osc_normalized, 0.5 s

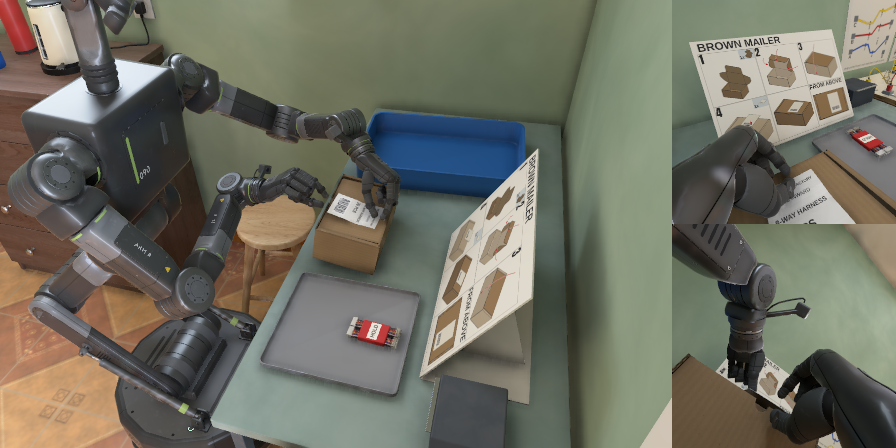R 415 116 904, 91 -6 -42, 42 -2 91, 6, tips 14 32 124, 16 62 125, 6 43 74, -10 40 66, -21 39 59. L 550 115 886, 4 -57 -82, -98 14 -14, 0, tips 16 -41 121, 16 -61 126, 6 -44 75, -10 -40 66, -22 -39 60. Base. Camera 770 -780 1617, -26 73 -63, 95 30 -5

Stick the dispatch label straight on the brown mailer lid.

[-0.003, -0.003, 0.001, 0.000, 0.000, 0.000, 0.89, 0.000, 0.000, 0.000, 0.000, 0.000, 0.000, 0.000, 0.000, 0.000, 0.000, 0.000, 0.000, 0.000, 0.000, 0.000, 0.000, 0.000, 0.000, 0.000, 0.000, 0.000, 0.80, 0.001, 0.062, 0.017, 0.000, 0.000, 0.000, 0.000, 0.000, 0.000, 0.000, 0.000, 0.000, 0.000, 0.000, 0.000, 0.000, 0.000, 0.000]
